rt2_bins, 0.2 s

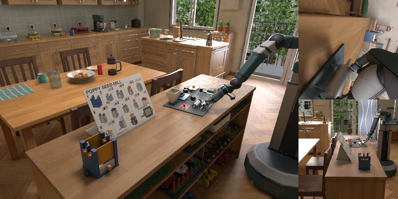R 651 -484 854, 13 -79 -61, 99 16 0, 46, tips 17 6 126, 16 89 128, 6 44 68. Base. Camera 1881 105 1474, -68 -61 -42, -67 74 1

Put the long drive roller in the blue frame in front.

0 128 128 137 128 128 128 172 128 127 128 128 128 128 128 128 126 128 128 128
